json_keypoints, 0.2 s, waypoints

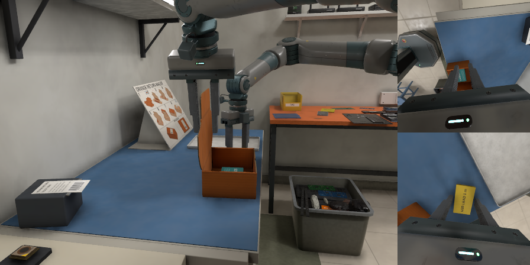R 634 -224 19, 0 0 -100, -67 -74 0, 68. L 673 269 227, 1 -31 -95, 100 3 0, 29. Base. Camera 562 947 374, 18 -96 -23, -98 -18 -2
{"right": {"points": [633.7, -223.6, 139.4, 663.9, -191.0, 19.5, 604.4, -256.3, 19.3]}, "left": {"points": [672.3, 305.6, 341.4, 698.1, 269.4, 227.2, 648.7, 267.6, 227.3]}, "base": [0.0, 0.0, 0.000]}

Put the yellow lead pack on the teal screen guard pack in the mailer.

{"right": {"points": [633.6, -224.0, 136.0, 664.0, -191.4, 16.1, 604.5, -256.7, 15.8]}, "left": {"points": [672.3, 305.7, 341.4, 698.0, 269.6, 227.2, 648.6, 267.8, 227.3]}}
